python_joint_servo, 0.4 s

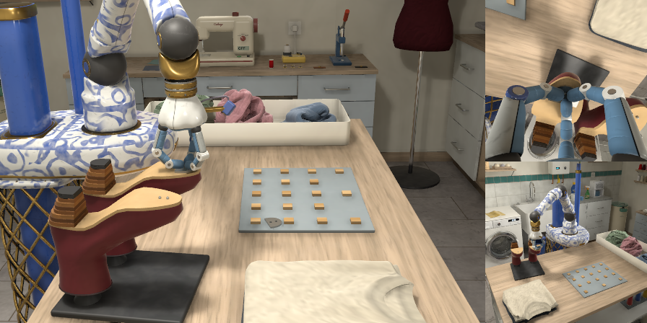R joints 50 34 -14 87 9 61 39, 318 -439 232, 0 1 -100, -26 -97 -1, 7, tips 0 -12 130, 9 5 130, -9 6 130. Torso joints 592. Base. Camera 463 -1462 637, -3 93 -36, 100 3 -2
arm.servo_j([0.873, 0.590, -0.244, 1.521, 0.162, 1.059, 0.675])
arm.gripper.move(0.007)
arm.move_thumb(0.000, -0.012, 0.130)
arm.move_index(0.009, 0.005, 0.130)
arm.move_middle(-0.009, 0.006, 0.130)
torso.move(0.592)
base.move(0.000, 0.000, 0.000)

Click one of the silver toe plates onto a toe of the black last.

arm.servo_j([0.874, 0.567, -0.250, 1.507, 0.156, 1.099, 0.674])
arm.gripper.move(0.034)
arm.move_thumb(0.000, -0.027, 0.136)
arm.move_index(0.025, 0.014, 0.134)
arm.move_middle(-0.025, 0.013, 0.134)
torso.move(0.591)
